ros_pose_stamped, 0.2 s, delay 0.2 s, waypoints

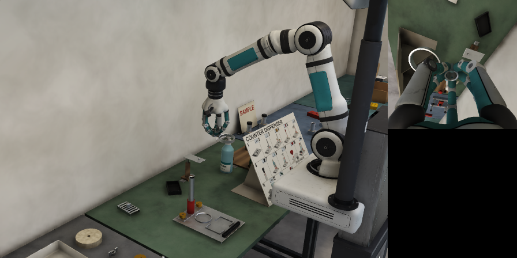R 548 -8 274, 3 -9 -100, 82 -57 8, 22, tips 0 -19 146, 16 -5 146, 10 14 147, -12 16 146, -20 -6 147. Base. Camera -383 1390 943, 55 -75 -37, -80 -60 3
pose: {position: {x: 0.5481, y: -0.0081, z: 0.2738}, orientation: {x: 0.886, y: 0.462, z: -0.005, w: 0.046}}
gripper: {position: 0.0216}
thumb: {thumb_x: 0.0000, thumb_y: -0.0187, thumb_z: 0.1460}
index: {index_x: 0.0162, index_y: -0.0051, index_z: 0.1459}
middle: {middle_x: 0.0103, middle_y: 0.0145, middle_z: 0.1465}
ring: {ring_x: -0.0123, ring_y: 0.0157, ring_z: 0.1465}
little: {little_x: -0.0198, little_y: -0.0063, little_z: 0.1466}
base: {forward: 0.0000, left: 0.0000, turn_left: 0.000}

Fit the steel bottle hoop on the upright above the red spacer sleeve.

pose: {position: {x: 0.5167, y: 0.1097, z: 0.2603}, orientation: {x: 0.886, y: 0.462, z: -0.005, w: 0.044}}
gripper: {position: 0.0077}
thumb: {thumb_x: -0.0010, thumb_y: 0.0032, thumb_z: 0.1321}
index: {index_x: -0.0111, index_y: 0.0037, index_z: 0.1256}
middle: {middle_x: -0.0100, middle_y: -0.0102, middle_z: 0.1245}
ring: {ring_x: 0.0078, ring_y: -0.0102, ring_z: 0.1235}
little: {little_x: 0.0131, little_y: 0.0028, little_z: 0.1237}
base: {forward: -0.0003, left: -0.0001, turn_left: 0.000}
